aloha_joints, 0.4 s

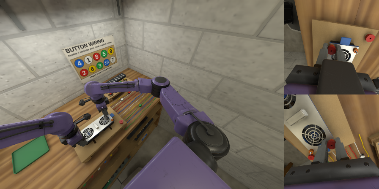R joints 84 27 94 87 -60 -111 -165, 536 -82 95, 0 0 -100, 98 -17 0, 23. L joints 143 3 29 111 -18 -46 154, 440 86 94, 0 0 -100, 99 10 0, 24. Torso joints 773. Base. Camera 113 -51 629, 53 -44 -72, -63 -77 0
[2.489, 0.049, 0.501, 1.942, -0.320, -0.807, 2.694, 0.25, 1.459, 0.479, 1.647, 1.516, -1.040, -1.943, -2.874, 0.25, 0.773, 0.000, 0.000, 0.000]

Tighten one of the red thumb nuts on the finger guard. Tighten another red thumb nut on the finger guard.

[2.428, 0.153, 0.571, 1.945, -0.483, -0.877, 2.326, 0.00, 1.507, 0.481, 1.584, 1.514, -1.022, -1.886, -2.387, 0.00, 0.773, 0.000, 0.000, 0.000]
